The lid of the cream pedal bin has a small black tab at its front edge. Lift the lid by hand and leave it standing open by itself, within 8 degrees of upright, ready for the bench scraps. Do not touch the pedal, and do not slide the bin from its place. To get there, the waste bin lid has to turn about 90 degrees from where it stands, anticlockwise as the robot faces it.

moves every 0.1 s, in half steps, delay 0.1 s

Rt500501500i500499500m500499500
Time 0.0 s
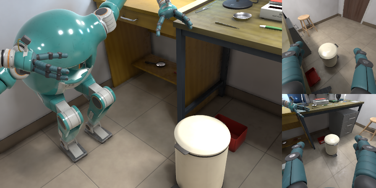C537 R425600432591534524527496404126t500425646i512574647m488574647e321632400 L524616521517544412402514488126t500575645i512426647m488426647e467590632

R506508500499498499500t500509500i500491500m500491500
R516522501497492494500t500512500i500488500m500488500
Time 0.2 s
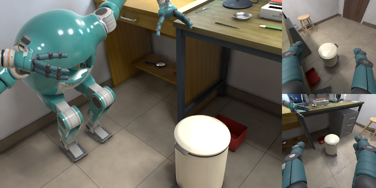C537 R426601432591534525528496404126t500428646i512571647m488571647e321633400 L524616521517544412402514488126t500575645i512426647m488426647e467590632

R531542503494486492500t500511500i500489500m500489500
R547562504491484489500t500508499i500490499m500490499
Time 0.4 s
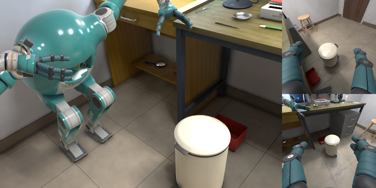C537 R428604432591532528531494405112t500435646i512564647m488564647e322635400 L524616521517544412402514488126t500575645i512426647m488426647e467590632

R557574505487484487500t500507500i500489500m500489500
R561582507484484490500t500506500i500489500m500489500
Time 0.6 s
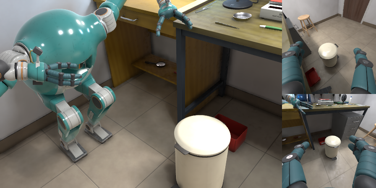C537 R434611433590529532537489408101t500439646i512558647m488558647e323639401 L524616521517544412402514488126t500575645i512426647m488426647e467590632

R562584505483488494500t500506500i500488500m500488500
R565586505483492497500t500507500i500496500m500496500e538520490
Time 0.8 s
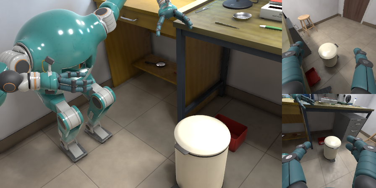C537 R441620433589528536542482411091t500443646i512551647m488551647e325642401 L524616521517544412402514488126t500575645i512426647m488426647e467590632

R566586504482496502500t500508500i500496500m500496500e548518486
R566584504479500504500t500508500i500497500m500497500e556518483
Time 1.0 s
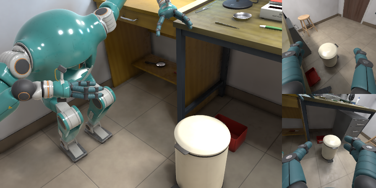C537 R448630434588530536544476414083t500447646i512547647m488547647e329644399 L524616521517544412402514488126t500575645i512426647m488426647e467589632

R566582504479504507500t500499500e566526487
R568582505479508513500t500507500i500490499m500490499e579538494
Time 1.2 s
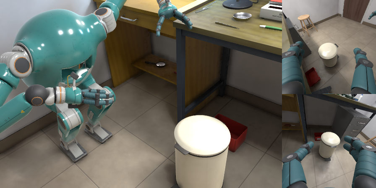C537 R456640435588535534544470416077t500452646i512546647m488546647e335647398 L524616521517544412402514488126t500575645i512426647m488426647e467590632

R568580505479512516500t500503500i500499500m500499500
R569580504479512519500i500498500m500498500
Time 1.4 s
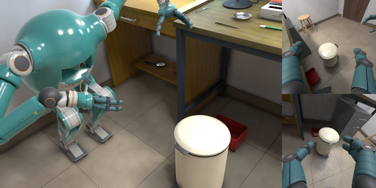C537 R463649435587542528543465417071t500453646i512541646m488541646e344651397 L524615521517544412402514488126t500575645i512426647m488426647e467589632

R569580504477514523500i500504500m500504500
R569576504478516526500
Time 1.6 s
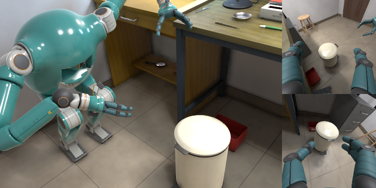C537 R473660435583552518542461418071t500454646i512542647m488542647e360658399 L524616521517544412402514488126t500575645i512426647m488426647e467589632

R568572502479518527500i500502500m500502500
R565568502480518526500
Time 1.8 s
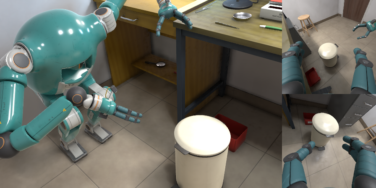C537 R481669436578562508541459418072t500454646i512544646m488544646e372661401 L524616521517544412402514488126t500575645i512426647m488426647e467589632

R562564502480518526500
R562560502480518528500
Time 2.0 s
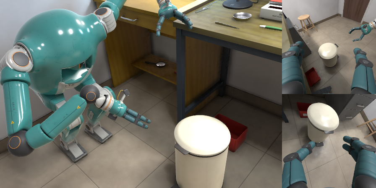C537 R488676436572569498539457419073t500454646i512544647m488544647e383663405 L524616521517544412402514488126t500575645i512426647m488426647e467589632

R561556501483518528500e601490535
R559554500483518528500
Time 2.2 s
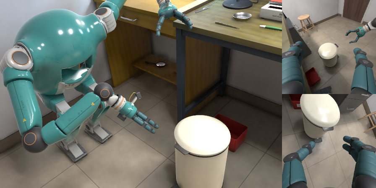C537 R493681436566575491539456419073t500454646i512544647m488544647e389662407 L524616521517544412402514488126t500575645i512426647m488426647e467589632

R558550498485516530500
R558548498486516528500
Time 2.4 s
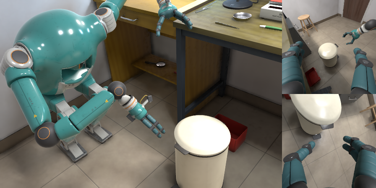C537 R501689435553582480538455419073t500454646i512544647m488544647e405660414 L524616521517544412402514488126t500575645i512426647m488426647e467590632

R554542497486516526500
R547534495489514523500
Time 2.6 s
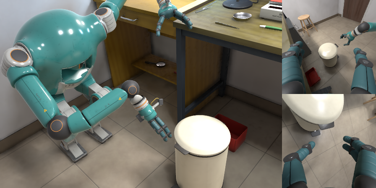C537 R505693435546585474538455419073t500454646i512544647m488544647e410659417 L524616521517544412402514488126t500575645i512426647m488426647e467590632

R537526497492510517500
R524518498493508513500
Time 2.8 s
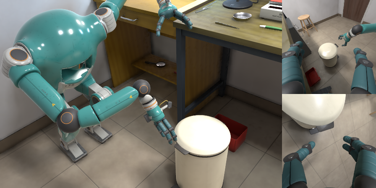C537 R510696434537588469538455419073t500454646i512544647m488544647e418656423 L524616521517544412402514488126t500575645i512426647m488426647e467590632

R513508499496504507500
hold
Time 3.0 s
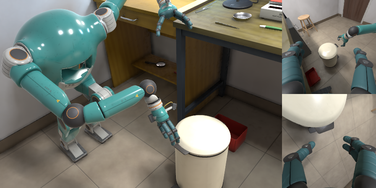C537 R512698434532588466538455419073t500454646i512544647m488544647e423653428 L524616521517544412402514488126t500575645i512426647m488426647e467590632

R501502499
hold
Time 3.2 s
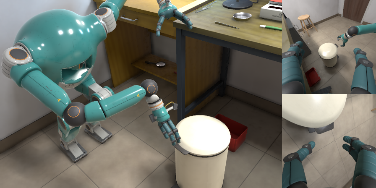C537 R512698434532588466538455419073t500454646i512544647m488544647e423653429 L524616521517544412402514488126t500575645i512426647m488426647e467590632

hold
R500510497
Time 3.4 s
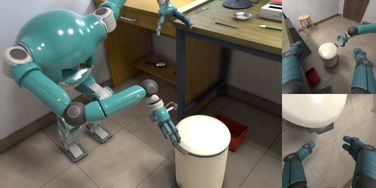C537 R512698434532588466538455419073t500454646i512544647m488544647e423653429 L524616521517544412402514488126t500575645i512426647m488426647e467590632

R504526493
R510548487
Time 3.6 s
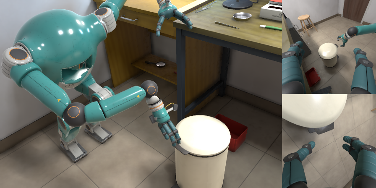C537 R513701433532588466538455419073t500454646i512544647m488544647e423654429 L524616521517544412402514488126t500575645i512426647m488426647e467590632

R513568484e502510516
R515572484
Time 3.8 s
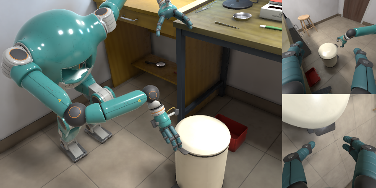C537 R514706432532588466538455419073t500454646i512544647m488544647e423655430 L524616521517544412402514488126t500575645i512426647m488426647e467590632

R521562484
R527548490
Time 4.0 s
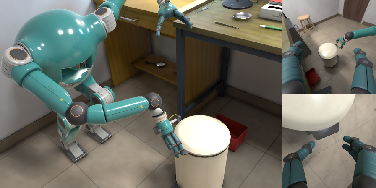C537 R516714430532588466538455419073t500454646i512544647m488544647e424656432 L524616521517544412402514488126t500575645i512426647m488426647e467589632

R534526494
R530506496
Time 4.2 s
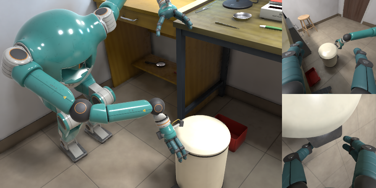C537 R520719429532588466538455419073t500454646i512544647m488544647e428654439 L524616521517544412402514488126t500575645i512426647m488426647e468589632

R521492496
R513474496500500497500
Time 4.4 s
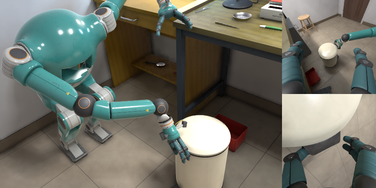C537 R522719428532588466538455419073t500454646i512544647m488544647e430653441 L524616521517544412402514488126t500575645i512426647m488426647e468589632

R503460497501498496500
R501444496501496493500
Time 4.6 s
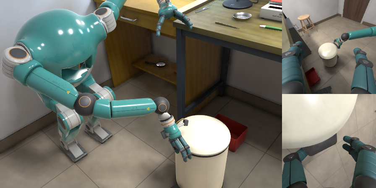C537 R523714428534588466538455419073t500454646i512544647m488544647e430652439 L524616521517544412402514488126t500575645i512426647m488426647e468589632

R501432496503496489500
R506418500503494486500e481490451
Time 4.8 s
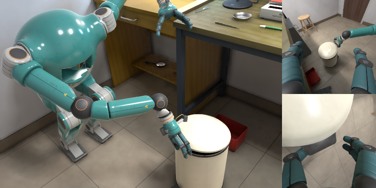C537 R523707428538587468537454420074t500453646i512544647m488544647e427652434 L524616521517544412402514488126t500575645i512426647m488426647e468590632

R511404506504492482500t500502499e484482453
R521396513504490479500e488478463
